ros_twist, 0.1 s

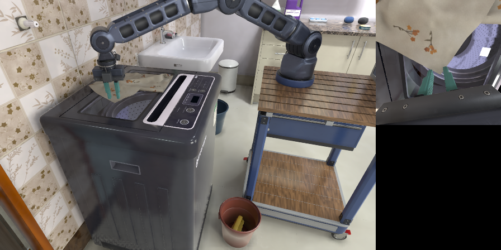R 886 547 947, 0 0 -100, -93 -36 0, 25. Camera 322 1285 1391, 26 -78 -56, -95 -31 -1

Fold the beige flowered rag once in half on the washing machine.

twist: {linear: {x: -0.001, y: -0.003, z: -0.027}, angular: {x: 0.00, y: 0.00, z: 0.00}}
gripper: {position: 0.025}
